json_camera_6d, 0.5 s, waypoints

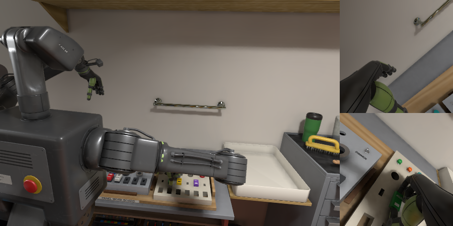R 7 339 1024, -3 95 31, 11 -31 94, 21, tips 16 21 106, 17 71 107, 6 43 71, -10 40 62, -21 40 56. L -372 -89 1051, -3 95 31, -22 30 -93, 96, tips 15 12 123, 21 -106 124, 4 -106 125, -13 -107 122, -28 -104 102. Base. Camera 681, 3 -95 -31
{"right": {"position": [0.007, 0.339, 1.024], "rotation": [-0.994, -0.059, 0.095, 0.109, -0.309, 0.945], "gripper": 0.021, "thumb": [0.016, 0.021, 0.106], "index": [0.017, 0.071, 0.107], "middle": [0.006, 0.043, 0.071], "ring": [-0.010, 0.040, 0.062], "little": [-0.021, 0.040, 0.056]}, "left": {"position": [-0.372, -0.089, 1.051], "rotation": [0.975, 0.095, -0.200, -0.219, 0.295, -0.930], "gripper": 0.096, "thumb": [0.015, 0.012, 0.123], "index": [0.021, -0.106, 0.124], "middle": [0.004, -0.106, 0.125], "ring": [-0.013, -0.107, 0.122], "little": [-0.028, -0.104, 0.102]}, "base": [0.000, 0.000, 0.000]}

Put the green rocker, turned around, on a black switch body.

{"right": {"position": [0.007, 0.334, 1.022], "rotation": [-0.994, -0.059, 0.095, 0.109, -0.308, 0.945], "gripper": 0.006, "thumb": [0.017, 0.028, 0.105], "index": [0.018, 0.063, 0.105], "middle": [0.006, 0.043, 0.065], "ring": [-0.010, 0.041, 0.058], "little": [-0.021, 0.040, 0.053]}, "left": {"position": [-0.372, -0.089, 1.051], "rotation": [0.975, 0.095, -0.200, -0.219, 0.296, -0.930], "gripper": 0.096, "thumb": [0.015, 0.012, 0.123], "index": [0.021, -0.106, 0.124], "middle": [0.004, -0.106, 0.125], "ring": [-0.013, -0.107, 0.122], "little": [-0.028, -0.104, 0.102]}, "base": [0.000, 0.000, 0.000]}
